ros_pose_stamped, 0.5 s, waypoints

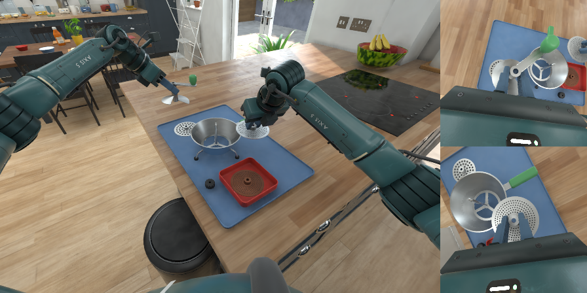R 610 14 149, 44 24 -87, 49 -87 1, 21. L 676 290 208, 44 -47 -77, -73 -69 0, 18. Base. Head 11 41. Camera 112 17 486, 74 15 -66, 20 -98 0
right_pose: {position: {x: 0.6101, y: 0.0138, z: 0.1486}, orientation: {x: -0.935, y: -0.245, z: -0.250, w: 0.063}}
right_gripper: {position: 0.0210}
left_pose: {position: {x: 0.6761, y: 0.2904, z: 0.2082}, orientation: {x: 0.864, y: -0.371, z: 0.313, w: 0.136}}
left_gripper: {position: 0.0182}
base: {forward: 0.0000, left: 0.0000, turn_left: 0.000}
head: {pan: 0.200, tilt: 0.720}

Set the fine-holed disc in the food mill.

right_pose: {position: {x: 0.6245, y: 0.1340, z: 0.1550}, orientation: {x: -0.923, y: -0.282, z: -0.251, w: 0.071}}
right_gripper: {position: 0.0102}
left_pose: {position: {x: 0.6758, y: 0.2903, z: 0.2087}, orientation: {x: 0.863, y: -0.371, z: 0.314, w: 0.136}}
left_gripper: {position: 0.0076}
base: {forward: 0.0000, left: -0.0002, turn_left: 0.000}
